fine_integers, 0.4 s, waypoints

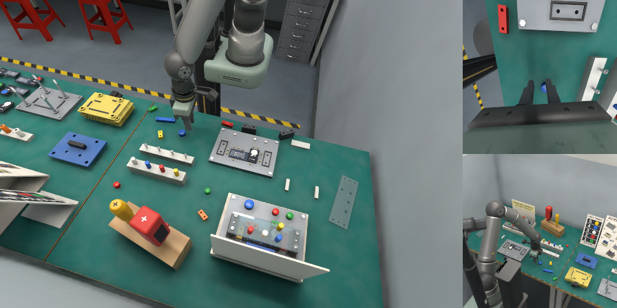R -61 -390 869, 0 0 -100, 11 -99 0, 24. Base. Camera 184 -849 1440, -11 55 -83, 97 26 4
-6100,-38956,86926,31344,1765,23,2368,0,0,0

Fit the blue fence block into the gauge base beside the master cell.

-15561,-36793,86247,31319,2610,-1,2368,3,4,-1
